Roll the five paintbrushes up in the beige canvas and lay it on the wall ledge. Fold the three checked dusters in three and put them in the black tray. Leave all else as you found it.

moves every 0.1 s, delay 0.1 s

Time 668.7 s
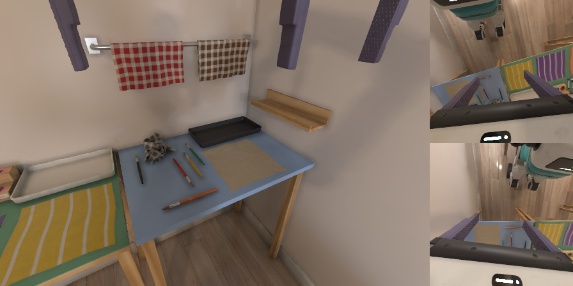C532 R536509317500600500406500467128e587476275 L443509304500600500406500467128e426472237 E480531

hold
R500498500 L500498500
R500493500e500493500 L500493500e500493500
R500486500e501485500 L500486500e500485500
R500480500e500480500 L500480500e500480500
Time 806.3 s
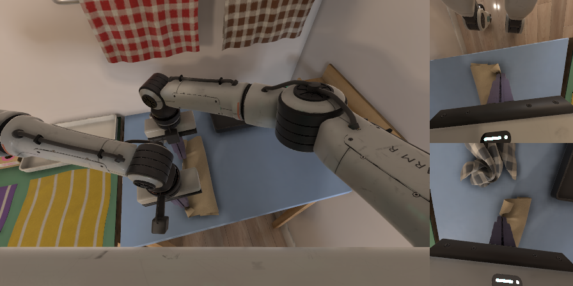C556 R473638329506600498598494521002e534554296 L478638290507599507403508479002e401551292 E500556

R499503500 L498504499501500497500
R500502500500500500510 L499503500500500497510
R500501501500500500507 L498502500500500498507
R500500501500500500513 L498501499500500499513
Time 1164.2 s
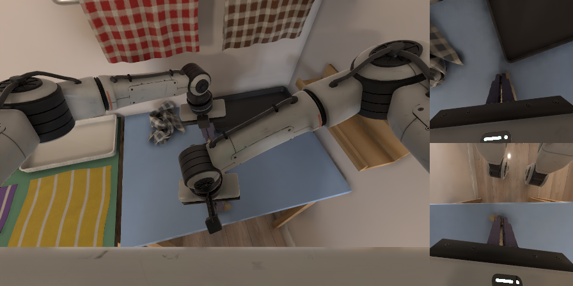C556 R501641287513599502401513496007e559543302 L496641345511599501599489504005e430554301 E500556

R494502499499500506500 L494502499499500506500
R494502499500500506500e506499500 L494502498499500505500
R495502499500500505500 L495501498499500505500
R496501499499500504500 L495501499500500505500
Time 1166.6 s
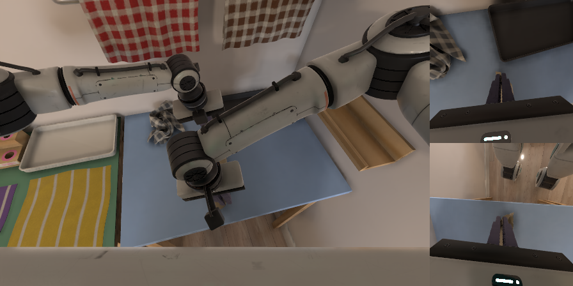C556 R508628289526596505404527490007e557534303 L499628345523596515596475511005e418549300 E500556

R520496505500499495500 L518495504503498496500
R521497505500499496500e511493500 L518497505502498496500
R521497505501499497500e512490500 L519498504501499497500
R521497505501499497500 L520498504501499497500
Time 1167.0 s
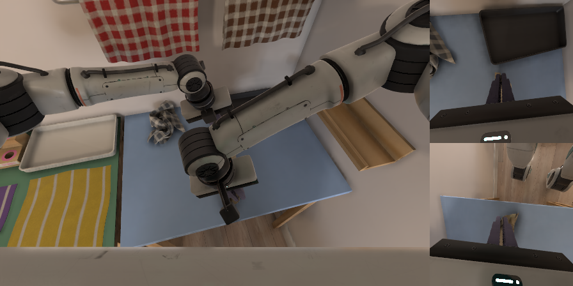C556 R517626291533594506407533488007e560531303 L506626347529594519594469513005e420550300 E500556

R521498505501499497500 L520498505501499497500
R521499505500499497500 L520499505501500497500
R522498506500500497500 L520497505501500497500
R522498505501500497500 L520497505501499497500
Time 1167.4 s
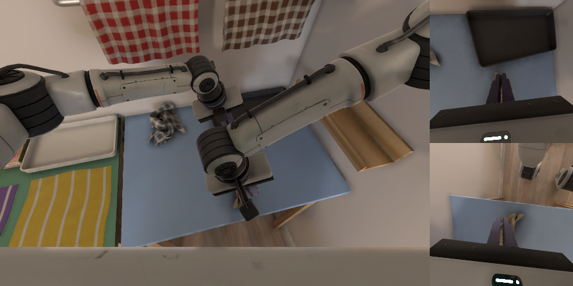C557 R527627291536593508408537485007e566530301 L515627347532592521592465515005e427553297 E500556

R521498505501499497500 L520498505501499497500
R521498506501499497500 L520498505501499497500
R521498505501499497500 L519498505501499497500
R521498505500499497500 L520498505501499497500
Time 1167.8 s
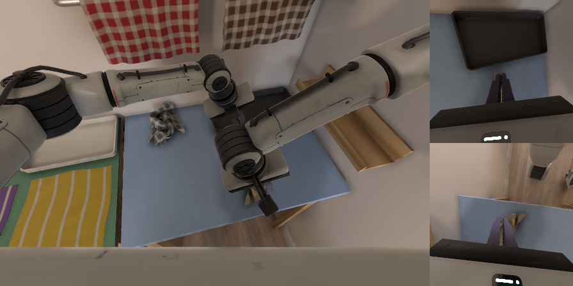C557 R536626293540591510410541484007e573529300 L524626349536591522590460516005e434554298 E500556

R522498505500499497500 L520498505
R521498506501500497500 L520498505501499498500
R521498506501500497500e511492496 L520498504501499497500
R521498505501499497500 L519498505501499497500e514500500
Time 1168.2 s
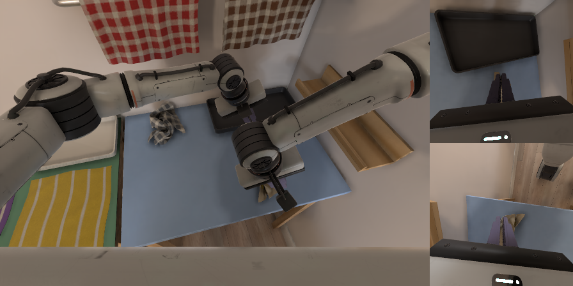C557 R546626296544589511412545484007e579527299 L533626351539589523589457516005e441555298 E500556

R519498504500499497500 L518497505501499497500e514498500
R516498504500500498500 L515497504501500497500
R511499503501500498500 L510499502500500498500
R507499502 L506500501
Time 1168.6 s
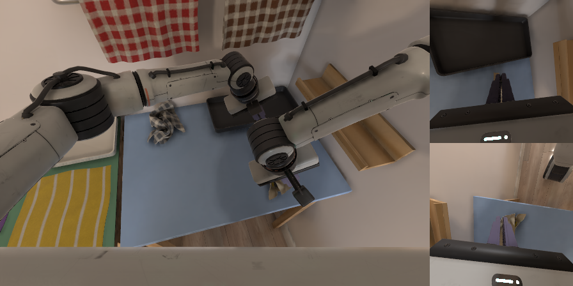C556 R548622300546588512414548484007e579522299 L534622355542587524587453516005e442552300 E500556

L503500501
hold
R500500500
hold
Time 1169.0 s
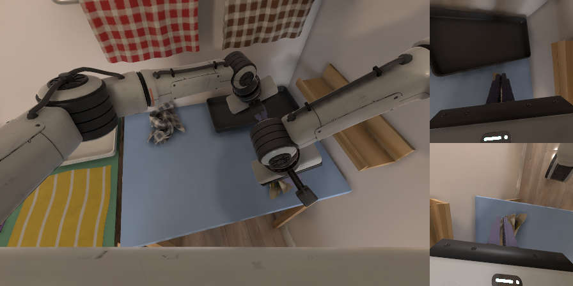C556 R554623300548587512414549485007e585522297 L542623355543587524587453515005e449553301 E500556

hold
hold
R499500501 L498500501 B500500499
R498500502500499500500 L497500501500499500500 B499500496
R498500502 L497500502 B499500493
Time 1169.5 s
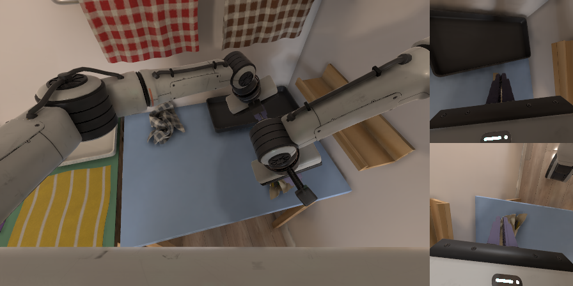C556 R554623300548587512414549485007e584522297 L541623355543587524587453515005e448553301 E500556

R498500503500499500500 L496499503500499500500 B498500491
R496500505 L494500504 B498500488
R494500506500498500500 L491500505500498500500 B497500486
R493500507500497500500 L489500506500497500500 B497500484
